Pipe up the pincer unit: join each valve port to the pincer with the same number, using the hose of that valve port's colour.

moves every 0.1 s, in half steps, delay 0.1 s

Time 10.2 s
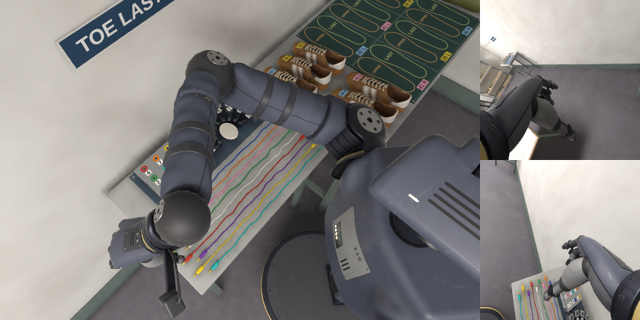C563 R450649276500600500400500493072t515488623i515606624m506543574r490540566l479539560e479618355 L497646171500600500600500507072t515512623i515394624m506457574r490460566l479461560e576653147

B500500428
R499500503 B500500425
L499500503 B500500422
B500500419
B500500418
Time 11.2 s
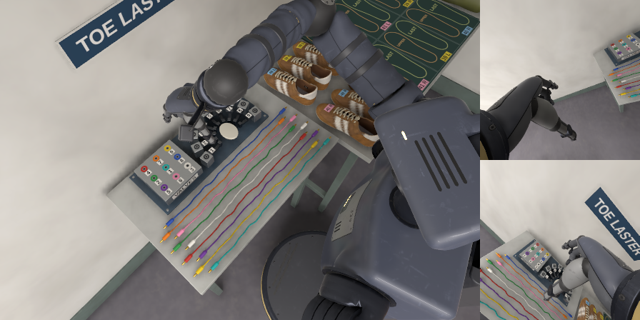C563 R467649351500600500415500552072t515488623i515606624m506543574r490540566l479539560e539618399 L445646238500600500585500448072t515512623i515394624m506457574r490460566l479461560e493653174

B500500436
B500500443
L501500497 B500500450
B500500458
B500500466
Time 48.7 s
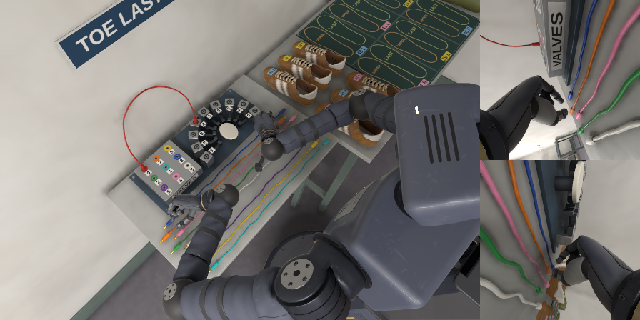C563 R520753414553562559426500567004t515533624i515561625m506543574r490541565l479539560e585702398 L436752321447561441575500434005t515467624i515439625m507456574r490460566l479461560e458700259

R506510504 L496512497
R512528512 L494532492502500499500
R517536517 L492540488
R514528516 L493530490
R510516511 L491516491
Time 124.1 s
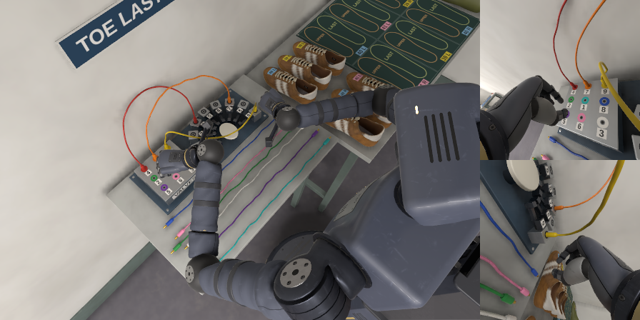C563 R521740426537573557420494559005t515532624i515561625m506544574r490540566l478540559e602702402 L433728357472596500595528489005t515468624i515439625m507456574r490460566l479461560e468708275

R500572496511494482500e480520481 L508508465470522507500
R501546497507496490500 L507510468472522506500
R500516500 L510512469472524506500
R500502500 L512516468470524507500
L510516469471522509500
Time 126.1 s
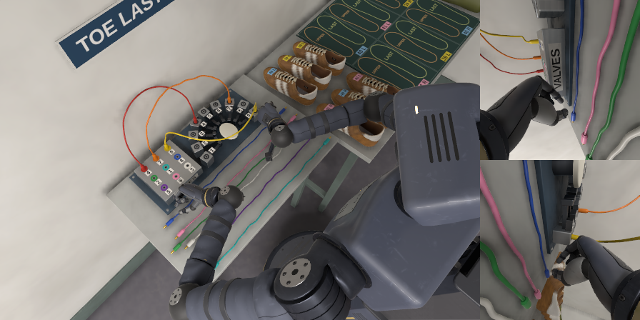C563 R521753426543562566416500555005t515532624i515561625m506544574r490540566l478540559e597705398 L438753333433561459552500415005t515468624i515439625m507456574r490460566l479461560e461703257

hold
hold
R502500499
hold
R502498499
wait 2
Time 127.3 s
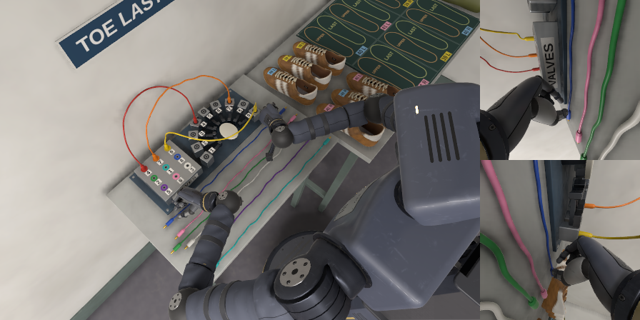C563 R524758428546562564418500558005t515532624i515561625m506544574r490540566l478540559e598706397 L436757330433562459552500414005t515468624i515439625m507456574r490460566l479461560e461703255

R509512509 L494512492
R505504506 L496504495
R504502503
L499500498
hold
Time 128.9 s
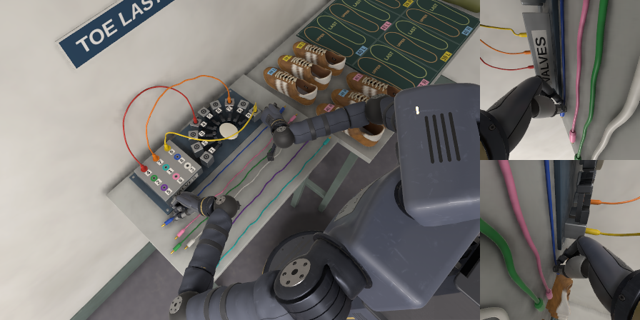C563 R525760429545562564419500558000t515541626i516556627m506544574r490540566l478540559e599707397 L435760328433562459552500414000t515460626i516444627m507456574r490460566l479461560e462703253

Rt502517494i504478492m500500497r500500497l501500498 Lt502478492i504522492m500500497r500500497l500500497
Rt503525490i506471488 Lt503471489i506528488
Rt503527489i506471487m500500497r500500497l501500497 Li505527488m500500497r500500497l501500497
R503486501491502500500m500500497r500500497 L499486498500498491500m500500497r500500497
R503456501477502502500m500500497l500500498 L498454501504496476500m500500497l501499498
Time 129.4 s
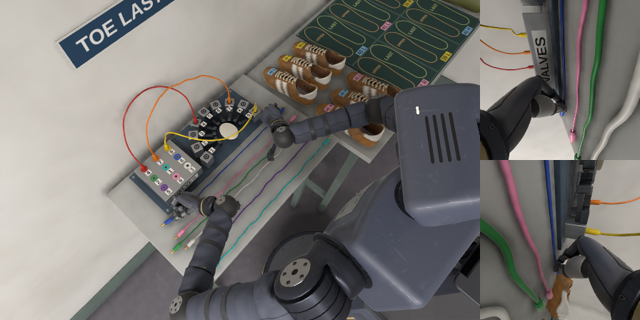C563 R525759429546563562419501558000t515542626i516556627m506544570r491540562l479540556e600706397 L435759328435563459552499415000t515458626i516444627m507456570r490460562l479461556e461703252

R503432496469502504500m500500497r499500497l500500498e521466530 L504430498507494468500m500500497r500500497l500500498e470460479
R509426487465504505500m500500497l500500498 L514426493507494464500m500500497l500500498
R515428475464506508500m500500497r500500497l500501498 L525428488509492463500m500500497r500499497l500500498
R523430469464506508500m500500497r500501497l500501498 L534430482507490464500m500500497r500499497l500499498
R526432466465508505500m500500497l500501498 L537432480507490464500m500500497
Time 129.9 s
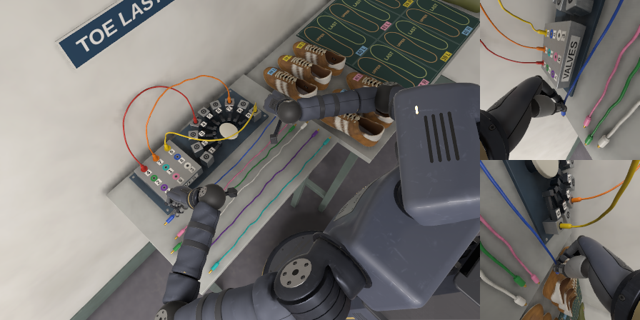C563 R527743425544580540420514559000t515542626i516556627m507544566r490540559l479540553e605700403 L440743326458582461555489417000t515458626i516444627m507456566r490459559l479460553e456695247

R525430464464508504500l500501498 L540430481507490464500r500499498l500499499
R520430467465510505500m500501498r500501499 L538430487507488464500m500499498l500499499
R513432472466512507500e502480514 L534432493507486464500r499499499
R507436477466512507500r500501499 L529438500508484465500r499499499e488480503
R501442484467512509500r500501499 L521444508509484467500
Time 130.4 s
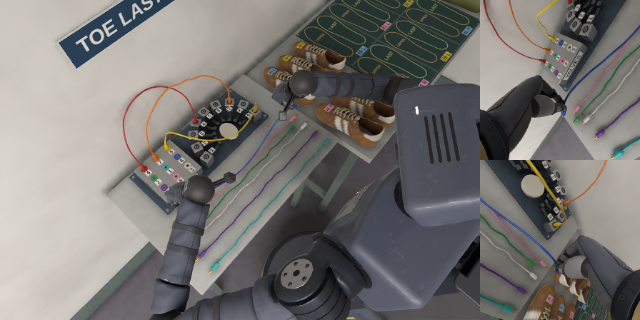C563 R533725415540591509424528558000t515542626i516556627m507545563r490542557l478542551e609695407 L451725323492593465558476422000t515458626i516444627m507455563r490458556l478459551e453688243

R498452490468514511500t502523491i505474489e502476514 L518452514512484468500
R497462493468516513500t502521492i505476490r499501499e509476514 L518462516513482467500t502476491i504526490r500499500
R496468491470516516500t502518494i504478492 L517470518517480470500t501482494i503519493
R495474489472516520500t501514496i503482494 L517476518518480472500t501484495i502517494
R496478491472516520500 L519478518519480474500
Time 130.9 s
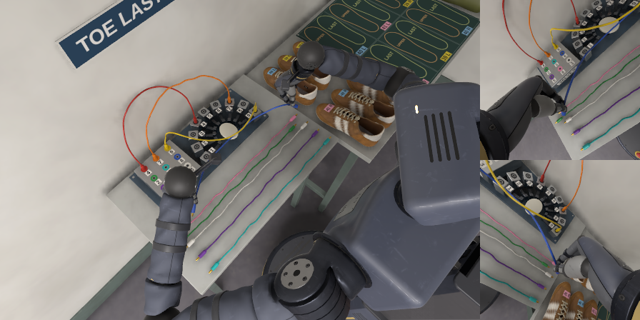C563 R531714410527593477427536559000t515541626i516556627m507545563r490543556l478542551e610691409 L457714328524595479562468428000t515459626i516444627m507455563r490457556l478458551e452686244

R493482490473516522500t501514495 L519480518521482475500
R492484488473516522500 L517484518521482475500
R492486488473516523500 L517488517521480475500
R491490486473516523500 L518490516521480475500
R491492486475516523500 L518492516522480476500
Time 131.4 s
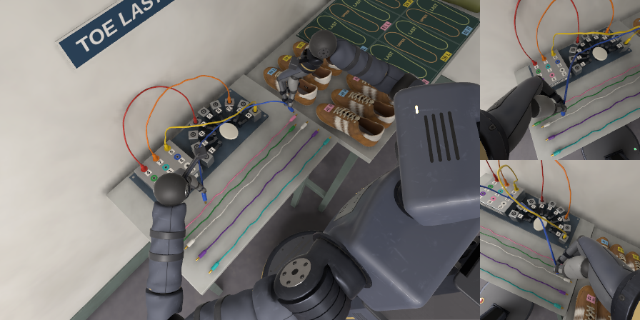C563 R528709406503587451429536561000t515541626i516555627m507545563r489543556l478542551e615694406 L463709333548587504566466433000t515459626i516444627m507455563r490457556l478458551e454689241

R490494487476516524500 L517494517522482476500
R489498485476516524500 L517498517524482476500
R492500488481512520500 L515500513520486482500
hold
R499500498 L501500502502498499500
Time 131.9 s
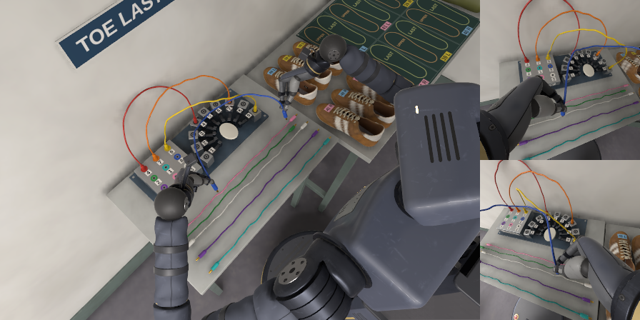C563 R525708402479574436430534563000t515540626i516555626m507545563r489543556l478542551e622701400 L468708338562574527570465437000t515459626i516444627m507455563r490457556l478458551e459694234

L498500501
hold
hold
hold
hold
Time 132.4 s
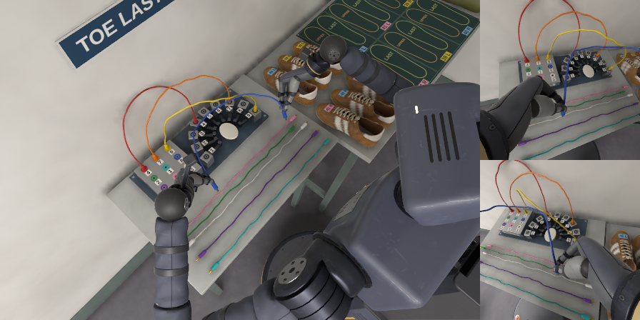C563 R525708402479574436430534563000t515540626i516555626m507545563r489543556l478542551e622701400 L468708338562574528570465437000t515459626i516444627m507455563r490457556l478458551e459694234

hold
hold
hold
hold
hold
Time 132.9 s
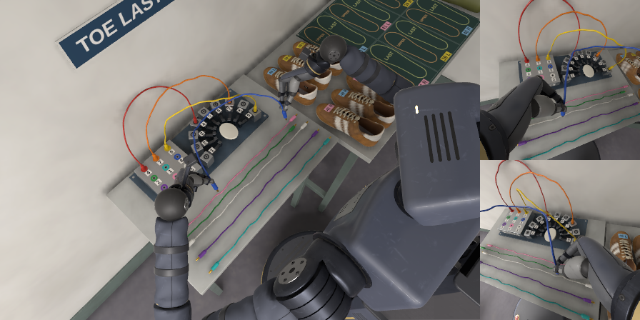C563 R525708402479574436430534563000t515540626i516555626m507545563r489543556l478542551e622701400 L468708338562574528570465437000t515459626i516444627m507455563r490457556l478458551e459694234

hold
hold
hold
hold
hold
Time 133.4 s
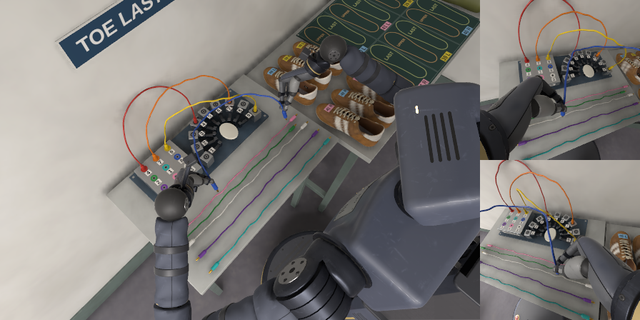C563 R525708402479574436430534563000t515540626i516555626m507545563r489543556l478542551e622701400 L468708338562574528570465437000t515459626i516444627m507455563r490457556l478458551e459694234

hold
hold
hold
hold
hold
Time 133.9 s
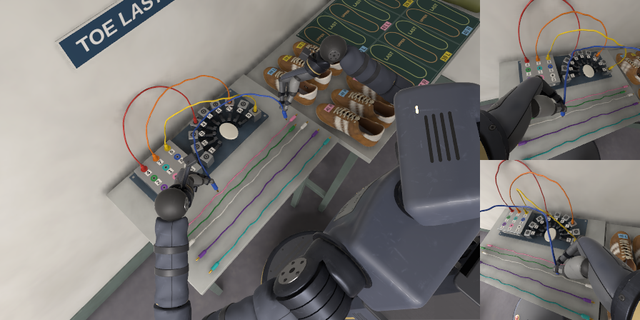C563 R525708402479574436430534563000t515540626i516555626m507545563r489543556l478542551e622701400 L468708338562574528570465437000t515459626i516444627m507455563r490457556l478458551e459694234

hold
hold
R490506531508510507500 L478506524510496511500
R478512561516520515500 L457512549519494522500
R468516573517524518500 L447516562523494525500i503518494
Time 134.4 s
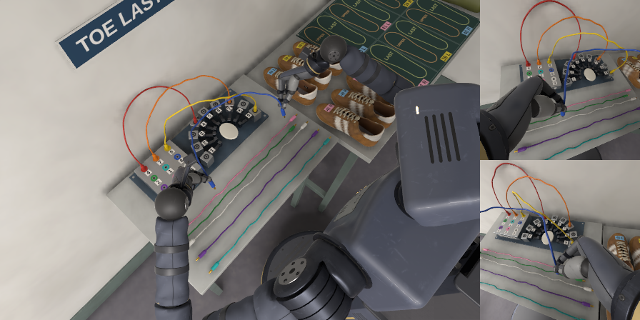C563 R522709409471576442433527569000t515540626i516555626m507545563r489543556l478542551e622702399 L463709343555576534573475437000t515459626i516444627m507455563r490457556l478458551e460696236

R462514571517522518500t501517494i503481493 L442514565521492526500t502481494i504520493
R458510566517520517500t502520493i504479492 L439510564520492524500t502479492i504522491
R451506560515518513500t502522492i505477490 L439506564519494522500t501476491i503524490
R447506556512516512500t502524491i505474489 L441506563515494517500t499474490i500526489
R443506553511514510500t502525490i505472488 L440506566511496515500t502472489i504529488
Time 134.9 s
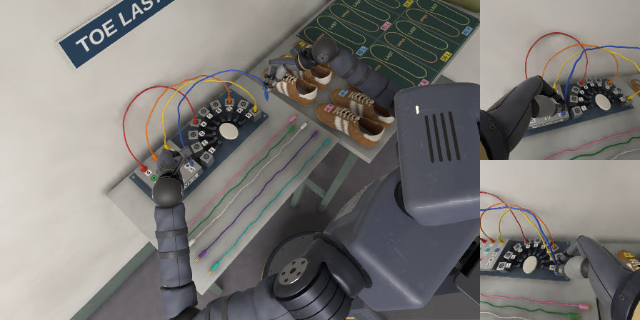C563 R511711425453578458443510581000t515542625i516556627m507545563r489543556l478542551e618705398 L448712360539578549579499438000t515459626i516444627m507455563r490457556l478458551e462702244

R441514548511512508500t503526490i506470487 L442514565510496513500
R439526540508510507500 L445526561510496511500
R443548524505508506500 L454546548509496509500
R452566511504506505500 L466566536506498508500
R470580503 L481582520504498505500
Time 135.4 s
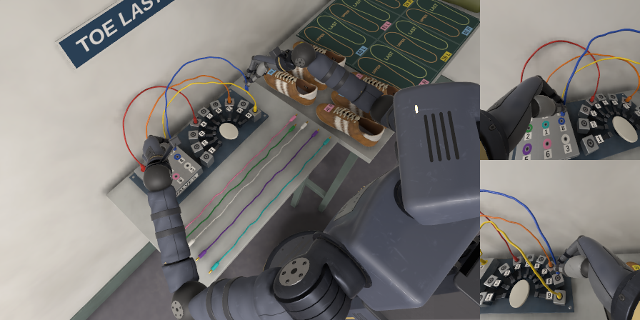C563 R495720436445577468450500587000t515542626i516556627m507545563r489543556l478542551e604708396 L433719375530578556580512441000t515459626i516445626m507455563r490457556l478458551e462705258

R487582500503502501500 L491580509
R498552501t502523491i505474489 L498552501
R502518499t501516494i503480493 L502518499t502475490i504524490
Rt501514495i503482494 Lt501482494i503518494
Lt501484495i503516495
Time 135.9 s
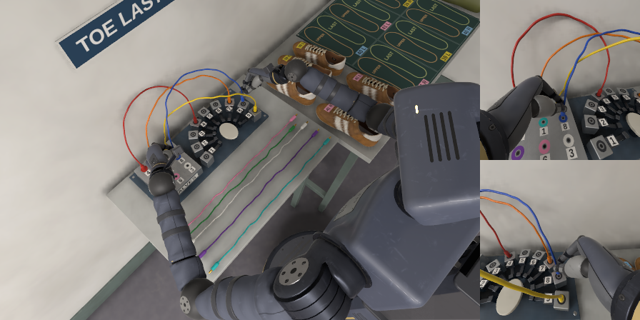C563 R493733437444577469451499587000t515541626i516556627m507545563r489543556l478542551e601712392 L432733377528577557580514442000t515459626i517444627m507455563r490457556l478458551e466709261

hold
Li502516495
hold
hold
hold
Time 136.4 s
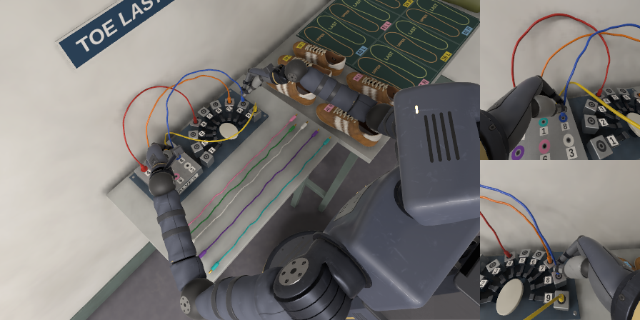C563 R493733437444577470451499587000t515541626i516555627m507545563r489543556l478542551e601712392 L432733377528577557580514442000t515460626i516445627m507455563r490457556l478458551e466709261

hold
hold
R500500500
hold
hold
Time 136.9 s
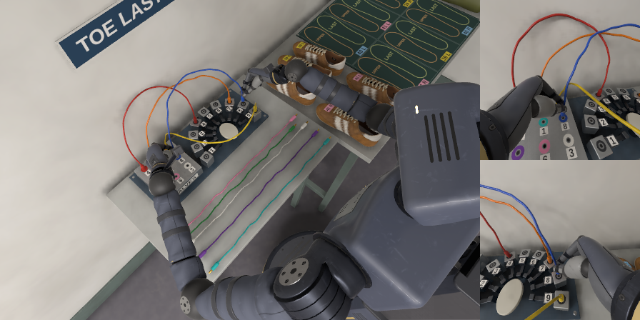C563 R493733437444577470451499587000t515541626i516555627m507545563r489543556l478542551e601712392 L432733377528577557580514442000t515460626i516445627m507455563r490457556l478458551e466709261

hold
hold
hold
hold
hold
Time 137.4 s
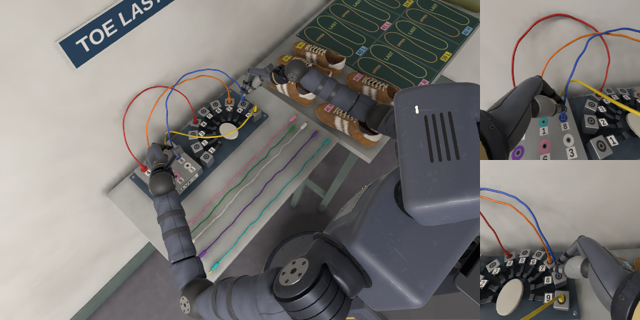C563 R493733437444577470451499587000t515541626i516555627m507545563r489543556l478542551e601712392 L432733377528577557580514442000t515460626i516445627m507455563r490457556l478458551e466709261

hold
hold
hold
hold
hold
R499502498 L503500501
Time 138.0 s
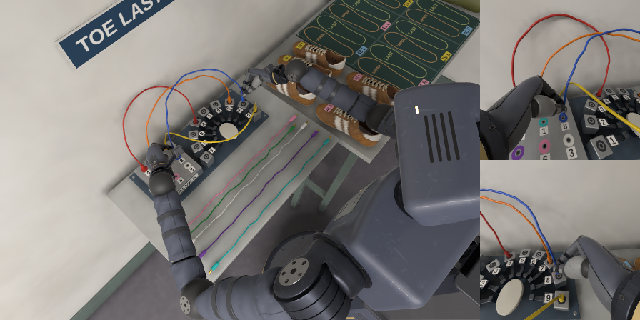C563 R493733437444577470451499587000t515541626i516555627m507545563r489543556l478542551e601712392 L432733377528577557580514442000t515460626i516445627m507455563r490457556l478458551e466709261

R501506497 L504500500
R501508497 L504504500
R502510499 L502508499
R502512499499500503500 L499512498502500499500
R504512500501500506500 L498514496505500497500
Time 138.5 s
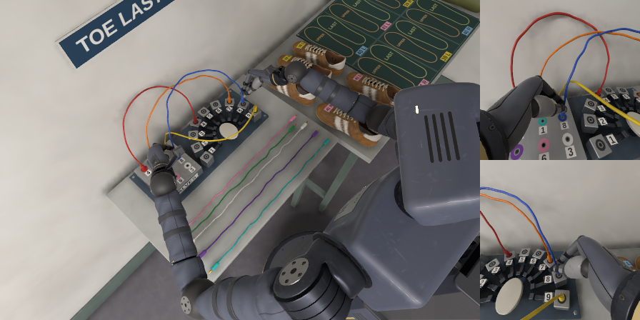C563 R493735436443577469451499587000t515541626i516555627m507545563r489543556l478542551e602713391 L432734377528577557580514442000t515460626i516445627m507455563r490457556l478458551e467709260

R504508500
R504506500t501516495i503482494 Lt501481494i503518494
Rt501518494i503480493 Lt502479493i504520493
Rt502520493i504477491 Lt502477491i504522491
Rt502522492i505475490 Lt502474490i504524490
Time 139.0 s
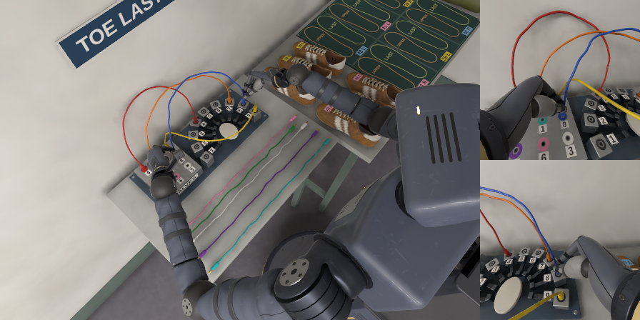C563 R493736436441575470451497587000t515541626i516555627m507545563r489543556l478542551e603713390 L432735377529575559580515442000t515460626i516445626m507455563r490457556l478458551e467710260

Rt502524491i505474489 Lt502473490i505526489
Rt502526489i505471487 Lt502472489i505528488
hold
hold
hold
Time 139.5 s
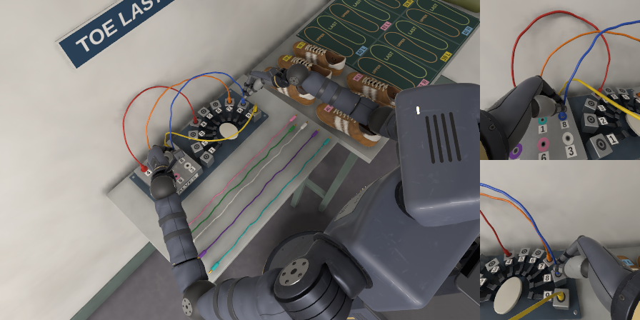C563 R493736436441575470451497587000t515541626i516556627m507545563r489543556l478542551e603713390 L432735377529575559580515442000t515459626i516444627m507455563r490457556l478458551e467710260

hold
hold
hold
hold
R497510499506500489500 L501512502488498508500
R495514498511500477500 L504516505478496515500
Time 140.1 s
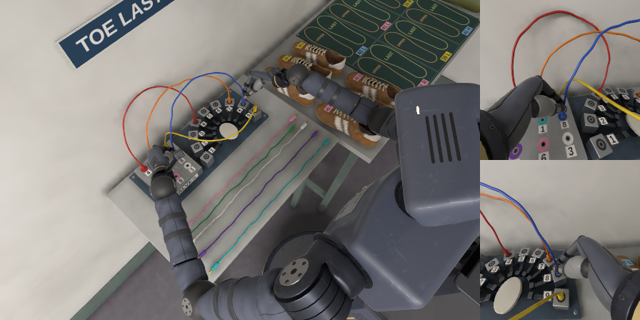C563 R493736436441575470451497587000t516541626i516556627m507545563r489543556l478542551e603713390 L432735377529575559580515442000t515459626i516444627m507455563r490457556l478458551e467710260

R492520497515500471500 L505522506473496517500
R493526499513502472500 L503526505473496517500
R496520500509502481500 L499526503481496511500
hold
R501520502499500494500
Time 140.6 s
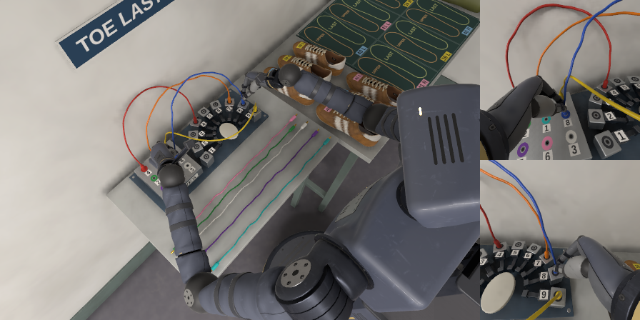C563 R493737436456587480451496587000t516541626i517556627m507545563r489543556l478542551e598711392 L432736377516588546580516442000t515459626i516444627m507455563r490457556l478458551e468710265

R499520503
hold
hold
hold
hold
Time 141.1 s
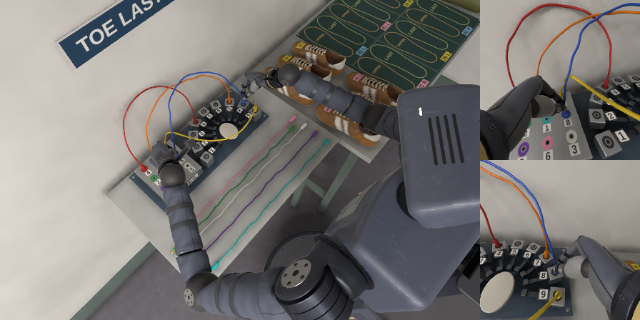C563 R493737436457588480451496587000t516541626i517556627m507545563r489543556l478542551e597711392 L432736377515588546580516442000t515459626i516444627m507455563r490457556l478458551e468710265

R500528500 L501530502
R499536498 L503538501
R502544499 L503546501
R500554500t501522492i504475490 L500556500
R498556501t501519493i503478491m500500501r500500501 L498562501
R498560501t500513496i502484495m500499502r500499502l501499501 L497566499t502478492i504522492m500500501
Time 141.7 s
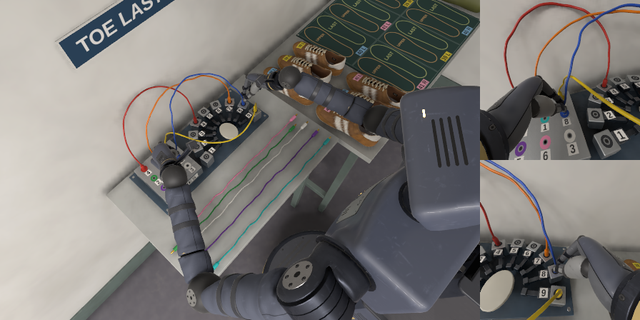C563 R493739436456588481451495587000t516541626i517555627m507545563r489543556l478542551e598712391 L433738378515587547580518443000t515459626i516444627m507455563r490457556l478458551e469711265

R498560501t500512496i502485495m500499504r500499503l501499503 Lt501483495i503516495m500501502r500501501l501500501
R498554501m500499504r500499504l501499503 L496550500i503516494m500501503r500501502l501501502
R499532503m500500504l500499503 L496528500t500480494i502517494r500501502e492496497
R499510503 L496504500t500479493i502518493
R499508503r500500501 L494504501t501478493i504520493
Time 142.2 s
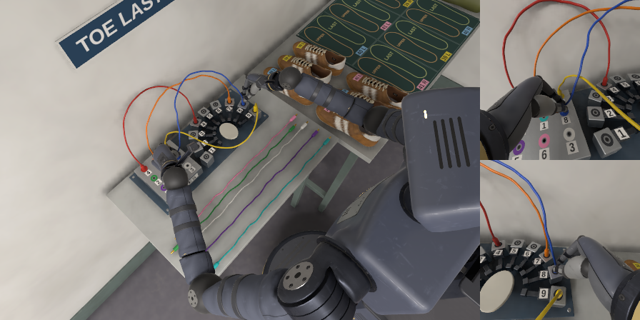C563 R493739436455587481451495587000t516541626i517556627m507544567r490541560l478540554e598712391 L433739378515587547580517443000t516460626i516445626m507456565r490458558l479459553e469711265

Rt500513496i502484495 Lt501477492i504521492
R502512499t501515495i503483494 Lt501476491i504522491
Rt501516495i503482494m500500499r500500499 L499512498t501475491i504523491m500500499r500499499
Rt501518494i503481493l501501499 Lt501473490i504524490l500499499
Rt500519494i502480493m500500498 Lt501472489i504525489
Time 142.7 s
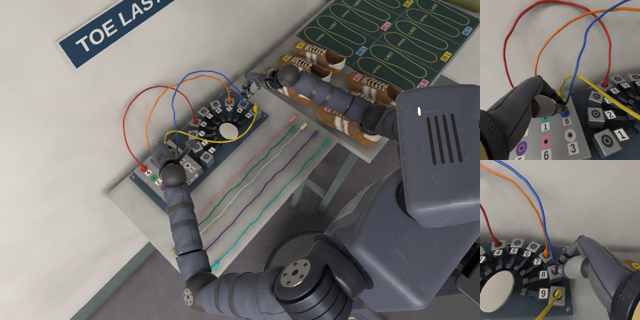C563 R493738436457588480451497587000t516540626i517555626m507544568r490541561l478540555e598712391 L433738378515588545580515442000t516460626i517446626m507456565r490458558l479459553e468710265

Rt501520493i503479492r500500499l501501499 Lt501471489i504525489m500500499r500500499
Rt500521493i502477491r500501498l500500499 L499512498497500499500t501470488i504526488r500500499l500500499
Rt498522492i499477490m500500499l500500499 Lm500499498
Rt501523491i503475489m500500498l500500499 Lr500499499
Rt502524491i505474489r500500499l500501499
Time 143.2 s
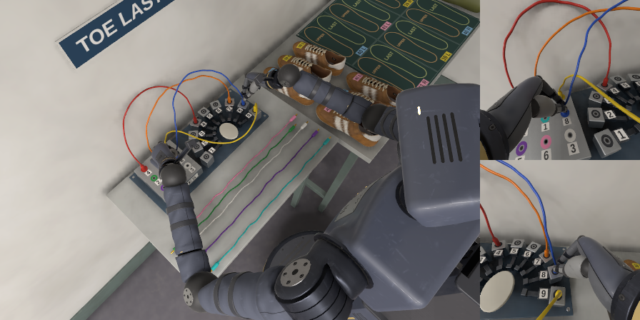C563 R493738436457588480451497587000t515541626i516555627m507544566r490542559l478541554e597712391 L433738378516588545580515442000t516460626i516446626m507455564r490458557l478459552e468710265

Rt502524490i505472488m500500498r500500499l500501499
R501512502 L499510498t502472489i505526489
R501504502t501515494i503480492m500500502r500500501l501499501 L499502498t501481493i503518493m500501503r500501502l500500501
R503496501t501501498i501495497m500500506r500500504l501498505 L497496499t500496497i501503498m500501506r500501503l500501503
R504496503t500492499i500504499m500500506r500499504l500499503 L496494497t499506498i499494499m500501509r500504506l500501505
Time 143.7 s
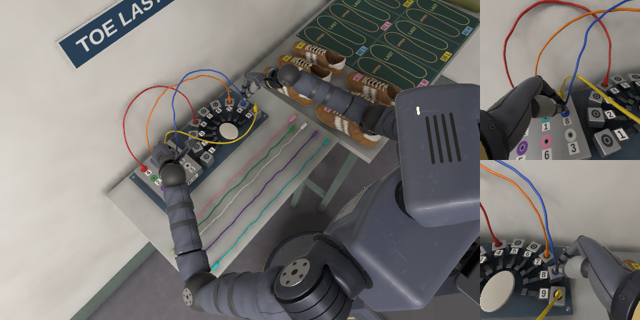C563 R493738436458588479451497587000t515541625i516556627m507544565r490542558l478541553e598712392 L433737377516588544580515442000t516460626i516445626m507455564r490457557l478459552e468710265

R511490506501500497500t501491499i500505498m500500504r500497504 L498490490498500501500t499507498i499493499r500502507l501501504
R541476512506498493500t500491499m500500502r500499504l500500502e531486519 L497476470494500505500t499507498i499494499m500500502
R564466514511496486500t500496500m500500502r500499503e549480525 L497468451485500509500t500504500i500497500m499500502r500499503l500500502
R566468509517494479500t500499500m500500502r500500502 L498468444476500515500t500501500r500500502l500500502
R554474497521494475500i500500501r500500502l501500501 L502472444473500517500
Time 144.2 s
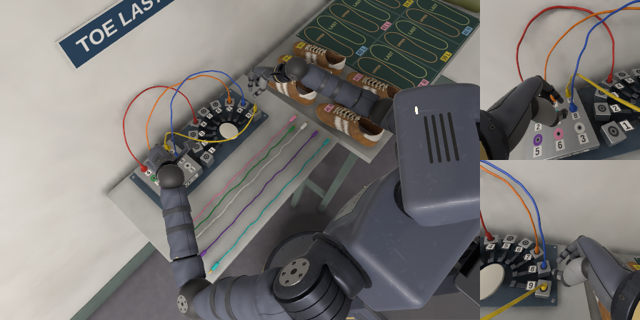C563 R505732439468594486449496586006t515532624i516561625m507544572r490540565l478540558e606708396 L432732368509593535579514441006t515468624i516439625m506456573r490460565l478460558e464707259

R545480488522494472500m500500502 L506480442471500518500m500500501
R541482479521492470500l500500501 L510484440470500521500l500501501
R539484471521492470500m500499501l500499501 L514486436470500521500m500500501
R537490465521494470500 L516490435469500519500
R532496461521494470500 L518496434469498519500l501500501
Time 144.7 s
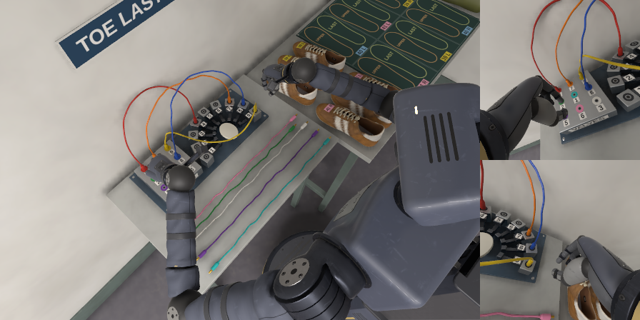C563 R516728434492600503443493582005t515532624i516561626m507544574r490540566l478539559e610705399 L433727352493599511577512438005t515468624i516439625m506456574r490460566l478461559e461703254

R528500456521492470500 L521502435469500519500
R525506453521492470500 L521506435469500519500
R521510450521494470500 L521510435469500519500
R518514449522494472500 L524516438469500519500
R517520450522494472500 L523520441469500519500e499494487
